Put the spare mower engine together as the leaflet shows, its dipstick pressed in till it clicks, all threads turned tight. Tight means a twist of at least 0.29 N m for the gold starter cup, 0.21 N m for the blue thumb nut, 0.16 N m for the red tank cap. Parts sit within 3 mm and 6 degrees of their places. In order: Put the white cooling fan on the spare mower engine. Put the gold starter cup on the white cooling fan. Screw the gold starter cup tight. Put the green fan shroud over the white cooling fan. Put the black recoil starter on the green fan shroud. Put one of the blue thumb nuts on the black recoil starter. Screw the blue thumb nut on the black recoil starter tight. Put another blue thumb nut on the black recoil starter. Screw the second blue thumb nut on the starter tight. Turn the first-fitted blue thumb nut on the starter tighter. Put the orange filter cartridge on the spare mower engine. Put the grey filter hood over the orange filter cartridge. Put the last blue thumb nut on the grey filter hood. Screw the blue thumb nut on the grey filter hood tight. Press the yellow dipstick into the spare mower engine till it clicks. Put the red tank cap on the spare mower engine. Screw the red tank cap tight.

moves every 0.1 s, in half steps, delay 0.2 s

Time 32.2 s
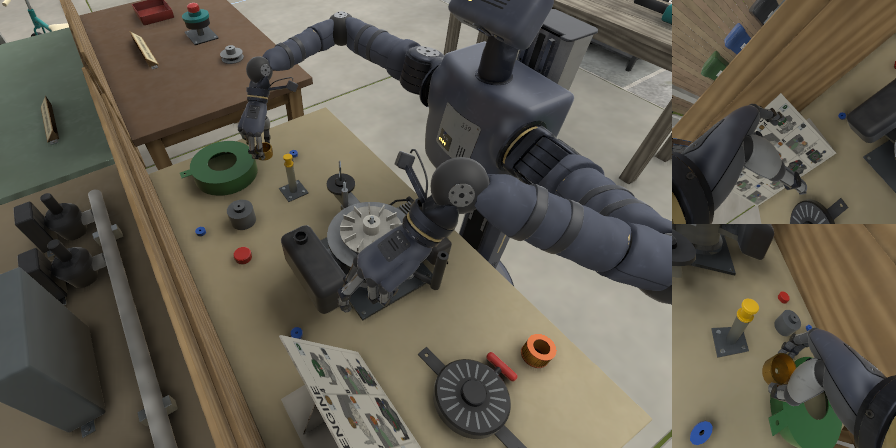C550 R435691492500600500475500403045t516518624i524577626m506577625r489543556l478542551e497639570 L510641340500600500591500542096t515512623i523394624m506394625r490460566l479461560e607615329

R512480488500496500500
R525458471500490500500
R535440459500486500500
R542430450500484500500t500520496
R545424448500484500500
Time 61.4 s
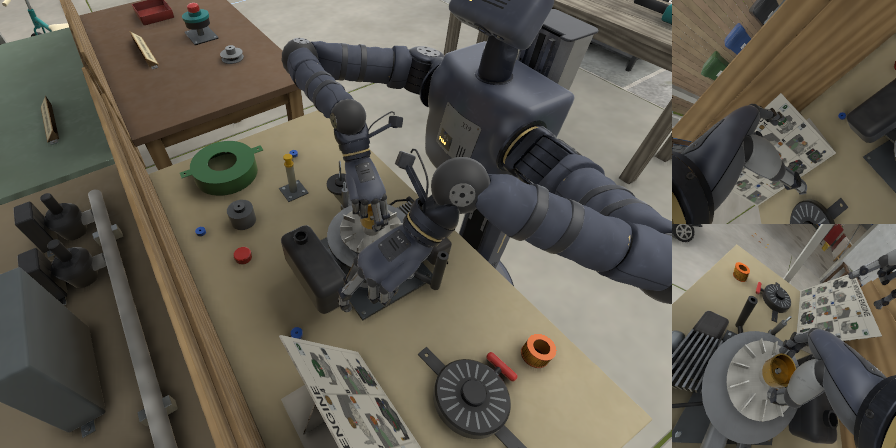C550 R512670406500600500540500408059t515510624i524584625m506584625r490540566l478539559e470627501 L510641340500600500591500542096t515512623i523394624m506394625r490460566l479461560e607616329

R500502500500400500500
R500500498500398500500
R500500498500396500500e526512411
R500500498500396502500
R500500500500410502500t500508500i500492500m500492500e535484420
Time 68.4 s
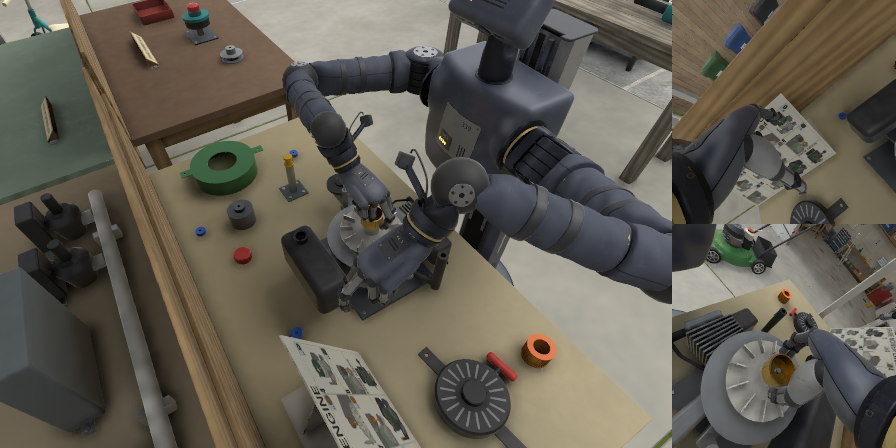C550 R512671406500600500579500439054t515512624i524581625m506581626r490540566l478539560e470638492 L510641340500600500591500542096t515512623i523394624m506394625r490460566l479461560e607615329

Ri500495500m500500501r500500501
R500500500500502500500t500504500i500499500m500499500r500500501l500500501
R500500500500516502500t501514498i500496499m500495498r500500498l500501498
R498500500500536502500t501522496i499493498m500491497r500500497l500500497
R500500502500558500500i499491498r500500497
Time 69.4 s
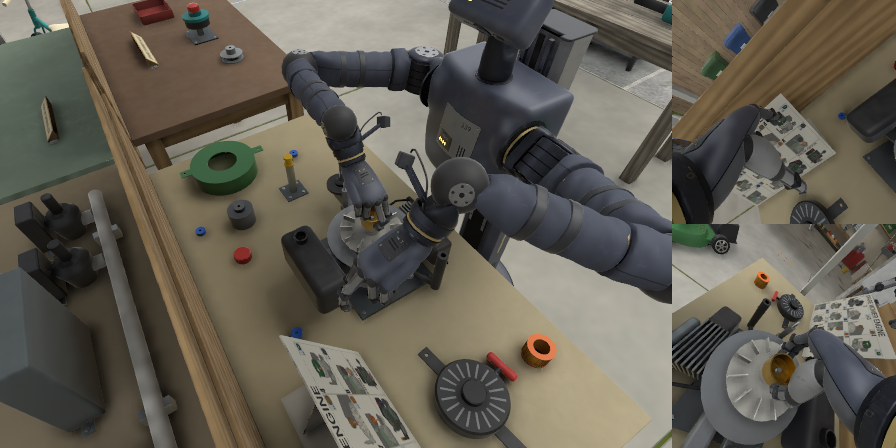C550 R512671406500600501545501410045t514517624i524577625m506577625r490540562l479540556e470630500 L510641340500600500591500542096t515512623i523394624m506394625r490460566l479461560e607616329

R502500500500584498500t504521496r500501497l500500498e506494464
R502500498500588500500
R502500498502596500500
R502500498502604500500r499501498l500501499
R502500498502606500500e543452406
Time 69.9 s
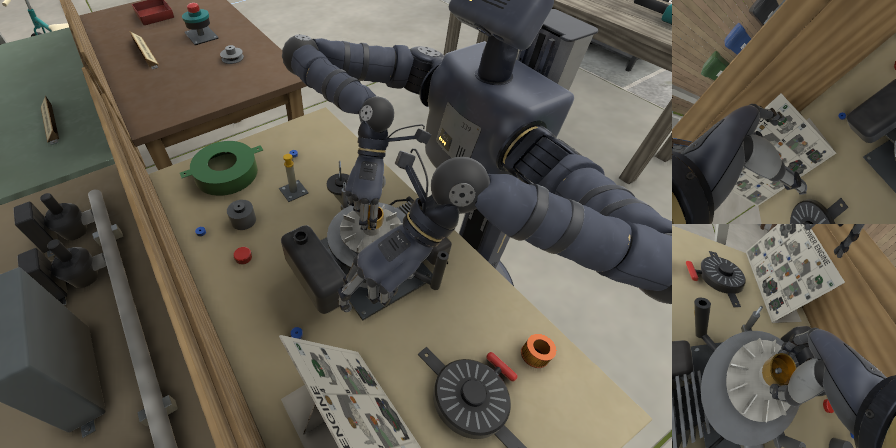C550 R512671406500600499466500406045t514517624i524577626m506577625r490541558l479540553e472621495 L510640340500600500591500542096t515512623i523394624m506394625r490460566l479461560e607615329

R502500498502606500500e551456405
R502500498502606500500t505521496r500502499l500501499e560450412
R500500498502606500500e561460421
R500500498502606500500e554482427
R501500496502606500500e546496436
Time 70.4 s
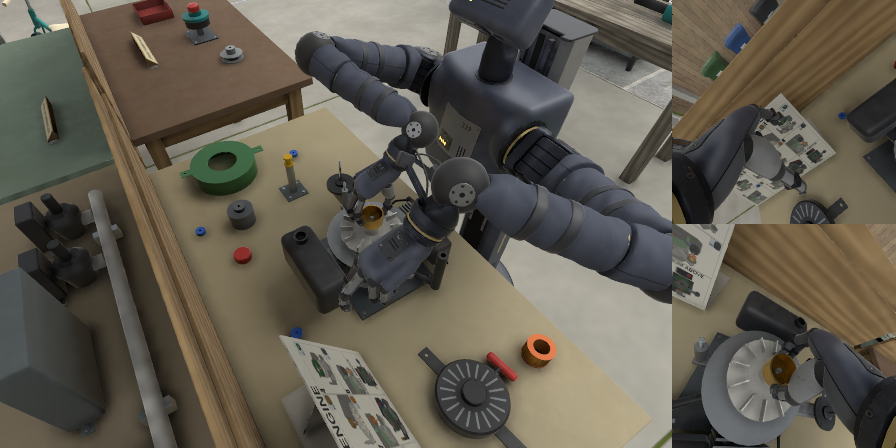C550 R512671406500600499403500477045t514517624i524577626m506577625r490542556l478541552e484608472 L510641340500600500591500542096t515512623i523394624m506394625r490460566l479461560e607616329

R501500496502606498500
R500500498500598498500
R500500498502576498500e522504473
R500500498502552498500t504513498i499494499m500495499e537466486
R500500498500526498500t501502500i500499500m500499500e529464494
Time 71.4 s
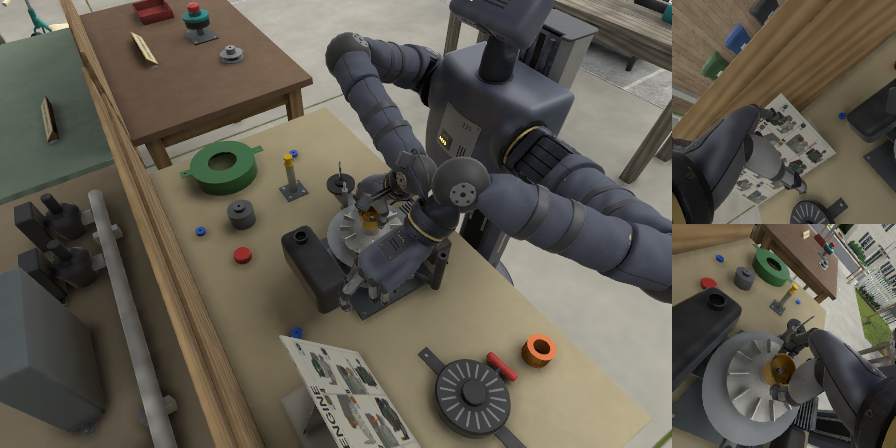C550 R512671406499600500445500584049t513515624i524578626m506579625r490543556l478542551e501603455 L510641340500600500591500542096t515512623i523394624m506394625r490460566l479461560e607615329

Rt501497500i500503500m500502500r500498506l501498505
R500500500500498500500t501500500r500499504l501499503
R500498500500486500500r500499507l501499503e491508505
R502496502500470500500i500499500l500499504e482512509
R502496502500444500500r500499504
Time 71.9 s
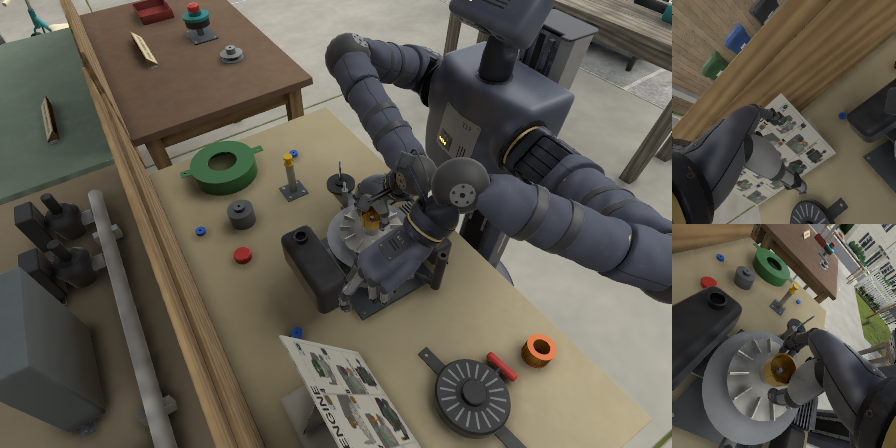C550 R512672405500600500445500583059t514510624i524584626m506584625r490541560l478540555e501603455 L510641340500600500591500542096t515512623i523394624m506394625r490460566l479461560e607615329

R500498502500420500500r500500502l500500503
R500500502500408500500
R502500502500404500500e460506546
R502500500500404500500
R500500500500406500500e460498565
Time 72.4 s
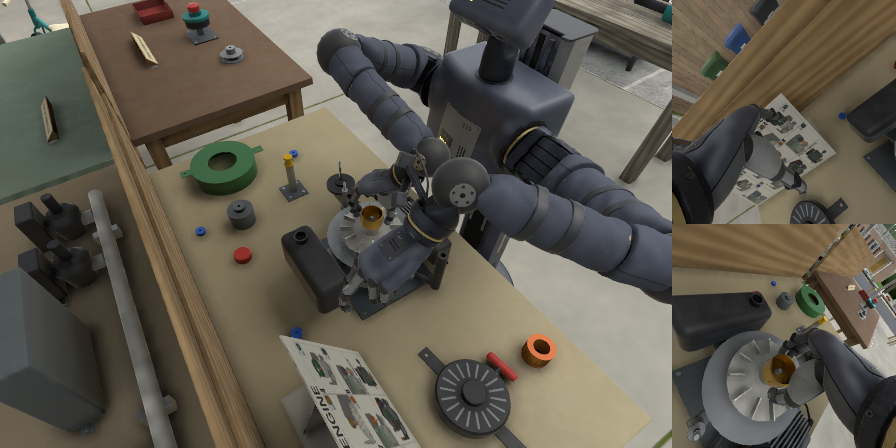C550 R512671406500600500407500538058t515510624i524583626m506584625r490540566l478539559e495602461 L510641340500600500591500542096t515512623i523394624m506394625r490460566l479461560e607615329

R500498502500406500500e454512572
R500498502500404500500
R500502502500404498500
R498500502500404498500
R498500502500404500500e463540583
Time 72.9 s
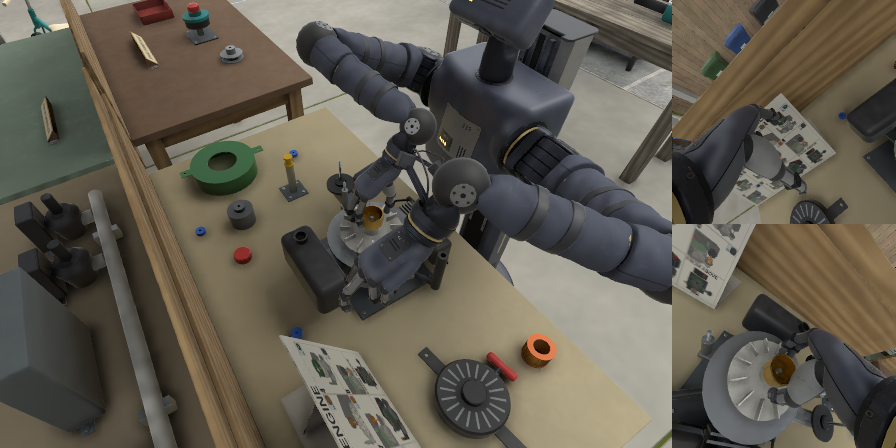C550 R512671406500600500414500449058t515510624i524583626m506584625r490541566l478539559e482607479 L510641340500600500591500542096t515512623i523394624m506394625r490460566l479461560e607616329

R500500502500406500500
R500500500500410500500
R498502500498414498500
R496502499498428498500t500509500i500492500m500492500
R498502500500446500500t500512500i500489500m500488500
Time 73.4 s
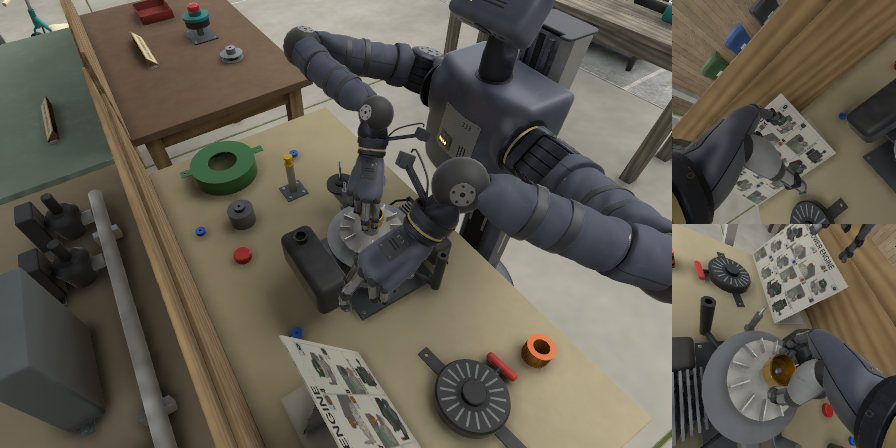C550 R512671406499600501488500401058t515510624i524583626m506584625r490541566l478539559e472618499 L510640340500600500591500542096t515512623i523394624m506394625r490460566l479461560e607615329

R500502500500466500500t500507500i500493500m500492500
Rt501509499i499496499m500497499r500500499
Rt502525494i498490497m500491496r500500497l501500498
Rt503539488i498483496m500484495
R502502500t503538488i498482496m500484495r500500497l501501497
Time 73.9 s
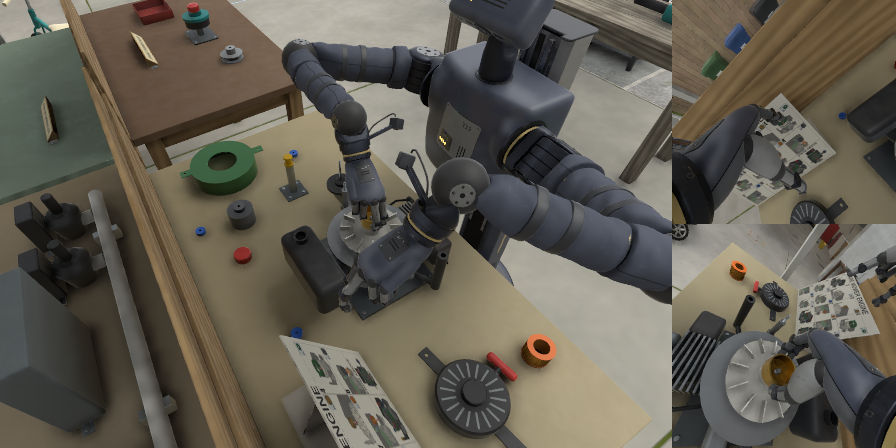C550 R512671406500600500531500405047t515515625i524577626m506577626r490541566l478539559e470626501 L510641340500600500591500542096t515512623i523394624m506394625r490460566l479461560e607615329

R502502498500502500500t503539487i498479495m500480494r500500497
R502500498500514500500l501500498e504482501
R502500498500534500500r500500497l500500498
R502502498500554500500
R500502500500572500500r500500497l500500498
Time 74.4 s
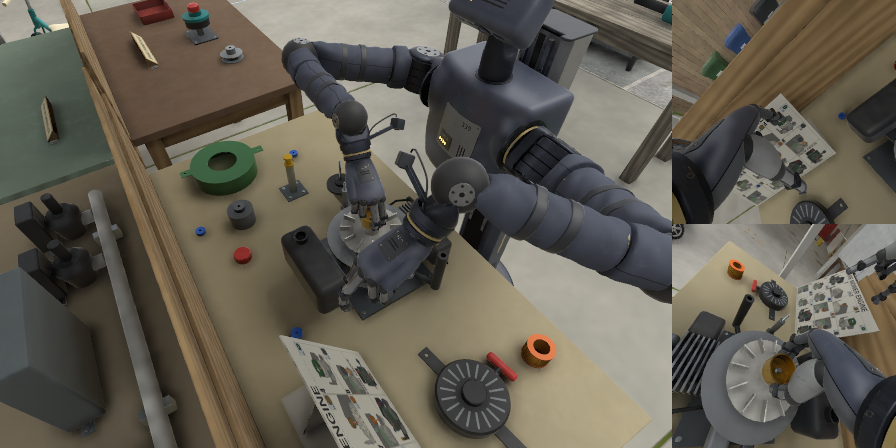C550 R512671406500600500526500403044t514518624i524576625m506577625r490541561l479540556e470625501 L510641340500600500591500542096t515512623i523394624m506394625r490460566l479461560e607616329

R500500500500576500500
R500500498500564500500t507539486r500501498l500501498
R500500498500550500500
R500500500500538500500
R500500500500524500500r499501499l500501499e509482483
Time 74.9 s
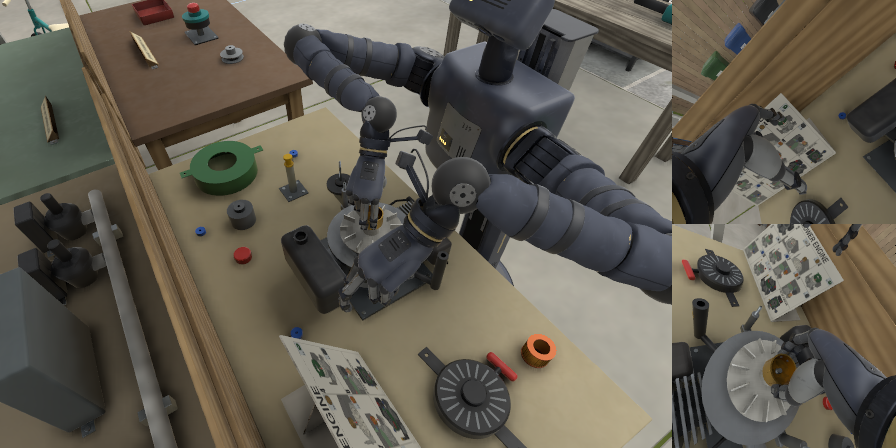C550 R512671406500600500467500406043t512518624i524576625m506577625r490540558l479540553e474615496 L510641340500600500591500542096t515512623i523394624m506394625r490460566l479461560e607616329

hold
hold
Rt508539486r500501499
hold
R500500498500514500500
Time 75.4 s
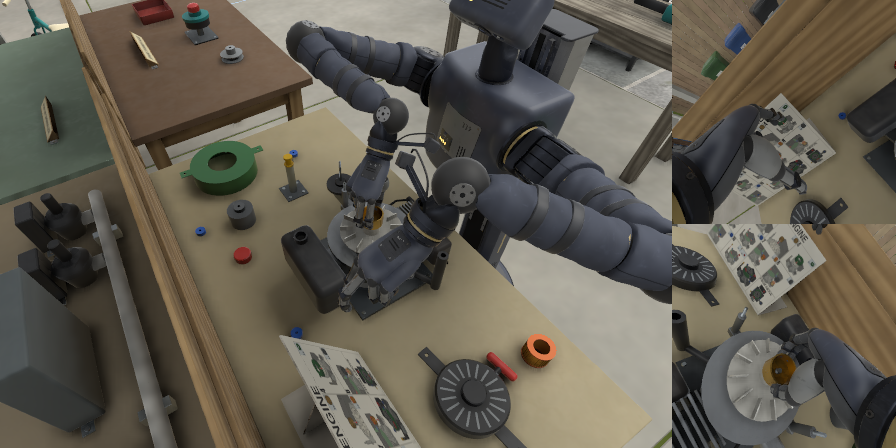C550 R512671406500600500450500413043t513518624i524576625m506577625r490542557l478542551e476611492 L510641340500600500591500542096t515512623i523394624m506394625r490460566l479461560e607616329

R500500498500540500500
R500500498500544500500
hold
R500500500500506500500
hold
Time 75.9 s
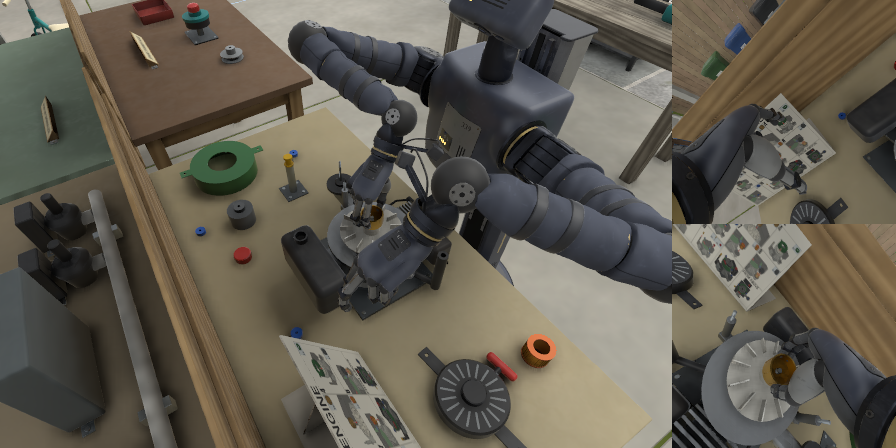C550 R512671406500600500433500426043t513518624i525576625m506577625r490543556l478542551e478609487 L510641340500600500591500542096t515512623i523394624m506394625r490460566l479461560e607616329

hold
hold
R502500498500526500500
R502500498500550500500e523480455
R500500498500536500500
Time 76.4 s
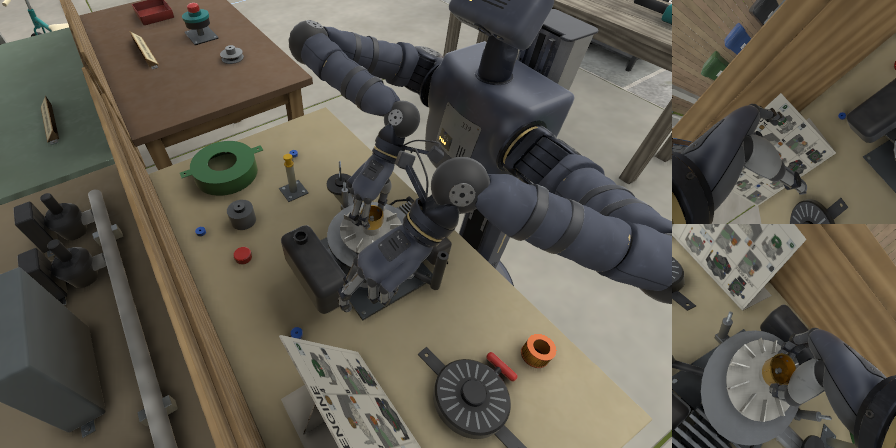C550 R512671406500600500431500428043t515518624i524576625m506576625r490543556l478542551e478609486 L510641340500600500591500542096t515512623i523394624m506394625r490460566l479461560e607616329

R500500500t511540487
hold
R500500502500502500500t514540486
R500500500
R500500500500506500500
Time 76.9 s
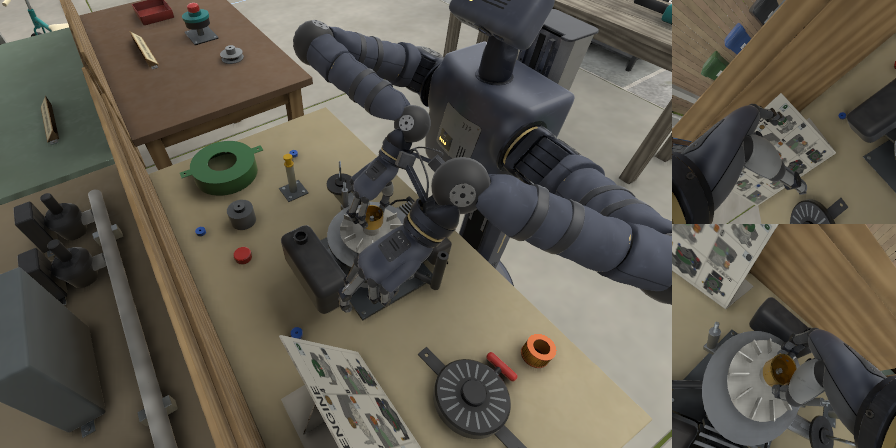C550 R512671406500600500416500445043t511518624i525575625m507577625r490543556l478542551e482606480 L510641340500600500591500542096t515512623i523394624m506394625r490460566l479461560e607616329

R500500500500528500500
R500500500500548500500
R500500498500536500500
R500500500t514540486
R500500502500506500500
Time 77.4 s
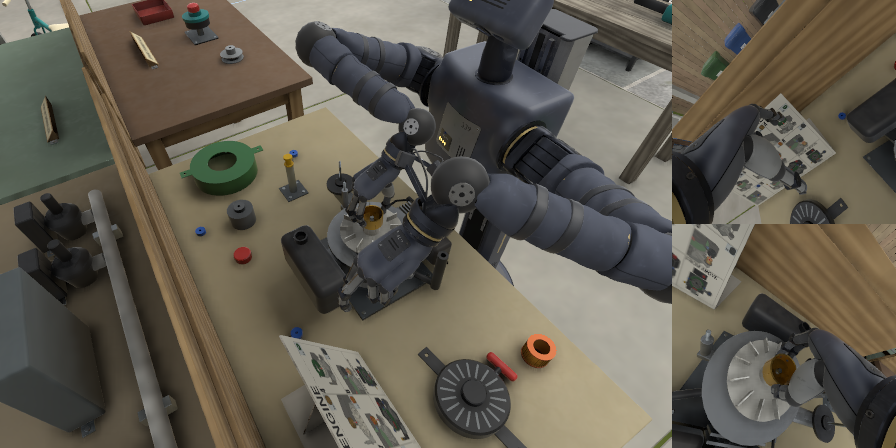C550 R512671406500600499408500462043t512518624i525575625m507577625r490543556l478542551e484606475 L510641340500600500591500542096t515512623i523394624m506394625r490460566l479461560e607616329

hold
Rt516541485m498480493
R500500502500506500500
R500500502500526500500
R500500500500542500500e523490467
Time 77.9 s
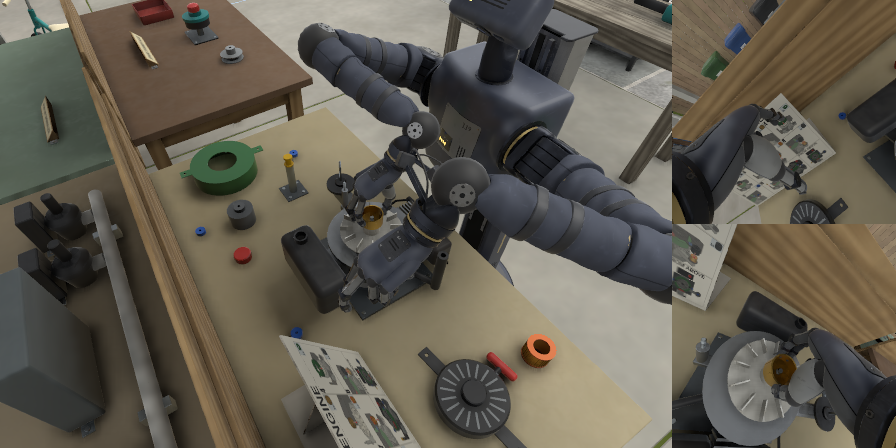C550 R512671406500600500406500467043t512518624i526575625m507577625r490543556l478542551e485606474 L510641340500600500591500542096t515512623i523394624m506394625r490460566l479461560e607616329

R500500502502532500500
hold
R499500506500506500500t506538486i495481495m500479493
hold
hold
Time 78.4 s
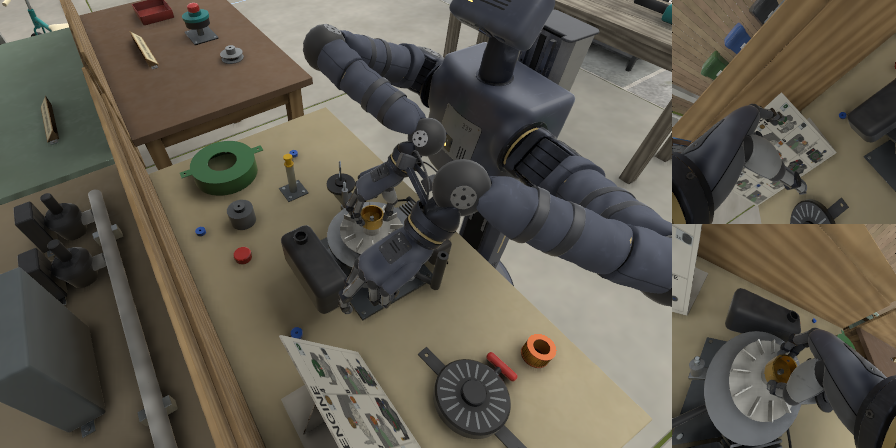C550 R512671405500600500401500486041t521520624i526574625m505578625r490543556l478542551e488604470 L510641339500600500591500542096t515512623i523394624m506394625r490460566l479461560e607616329

R499500506502516500500t505538486
R499500508500528500500
R499500508500522500500
Rt497533488i497483496m500478493
hold
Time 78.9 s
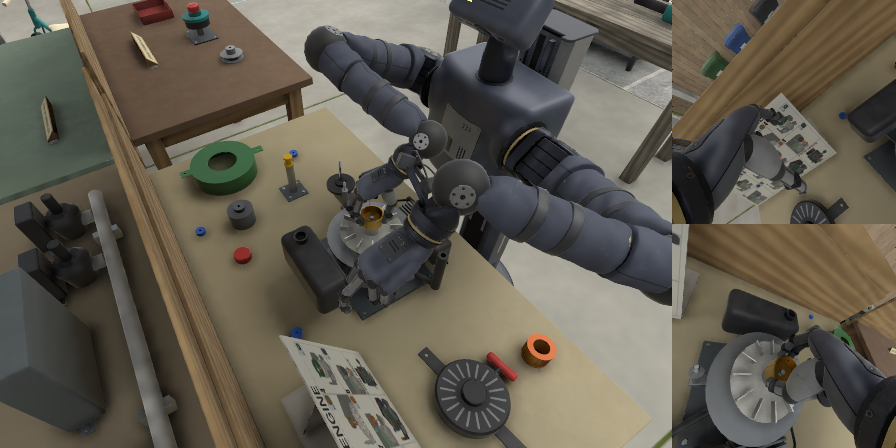C550 R512671404500600499400500495037t525523624i524572625m506577625r490543556l478542551e489604468 L510641339500600500591500542096t515512623i523394624m506394625r490460566l479461560e607616329

Rt491528489i498486496m500481494
Rt495520494i498490498m500487497
Rt497507498i499497499m500495499
Rt500499500i500501500m500501500
Rt500498500i499502500m500502500
Rt499497500i499502500m500502500
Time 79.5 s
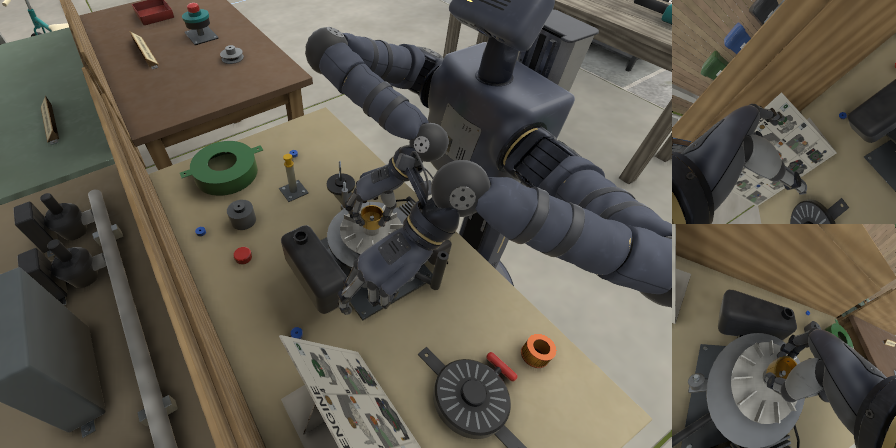C550 R512671404500600499400500499033t529527623i524571625m506577625r490543556l478542551e490604467 L510641339500600500591500542096t515512623i523394624m506394625r490460566l479461560e607616329

Rt497497500i499502500m500503500
Rt490486501i499508500m500509500r500500503l501498502
Rt488484502i499509500m500507500r500499504l501497503
Rt483486501i499508500m500503500r500498507l501498506
Rt491496500i500501500m500497500r500499504l500499505
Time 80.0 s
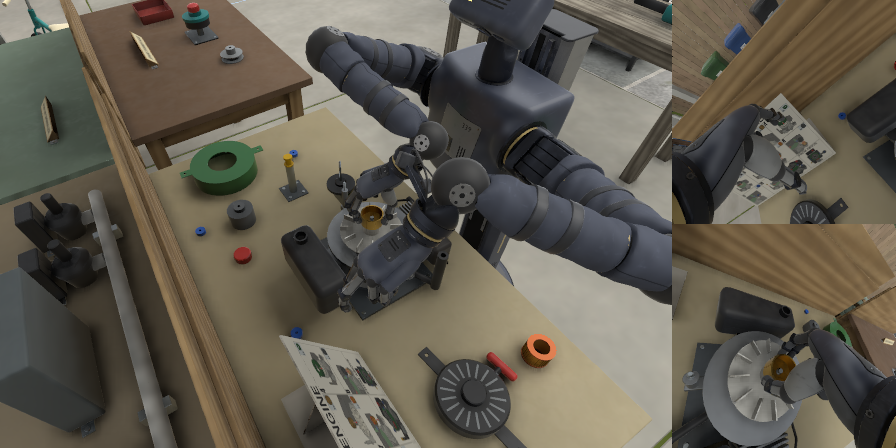C550 R512671405500600500400500500046t529519623i524579625m506583625r490542557l478541551e490604467 L510641340500600500591500542096t515512623i523394624m506394625r490460566l479461560e607616329

Rt495502500r500500504
Rr500500502l500500503
Rr500500502
Rr500500502
R500498502
